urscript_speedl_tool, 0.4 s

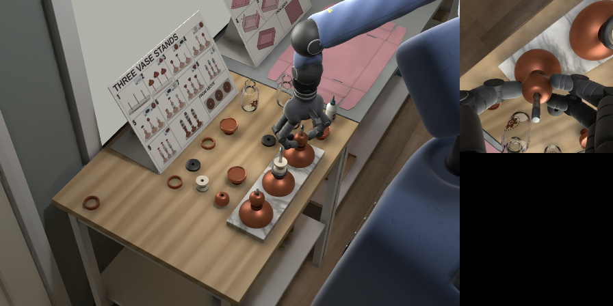R 211 1312 1234, 3 100 0, -94 3 -33, 32, tips 0 -29 159, 15 26 160, -15 25 160. Base. Camera 1399, 0 74 67, 100 -1 0

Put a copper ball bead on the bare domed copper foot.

speedl(in_tool([-0.001, -0.001, 0.004, 0.00, 0.00, 0.00]), a=5)
rq_move(205)
set_thumb([0.000, -0.012, 0.005])
set_index([0.000, 0.013, 0.005])
set_middle([0.000, 0.007, 0.003])
set_base([0.000, 0.000, 0.000])
